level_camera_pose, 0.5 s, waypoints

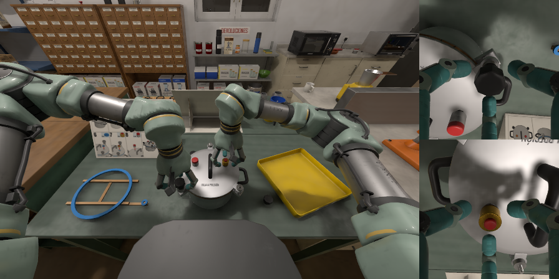R 62 414 335, 0 100 -1, -88 0 47, 45, tips 0 -31 147, 26 16 146, -27 15 146. L -97 409 240, 0 100 -1, -81 -1 -59, 47, tips 0 32 146, 27 -15 146, -28 -16 146. Base. Head 0 42. Camera 576, 0 68 74, 100 0 0
R515604334500600499412500547045t500500500i500500500m500500500 L476602310500600499419499441047t500500500i500500500m500500500 B500500500 E500500

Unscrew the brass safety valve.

L476603310500600499419500441027t500489500i491505500m510506500
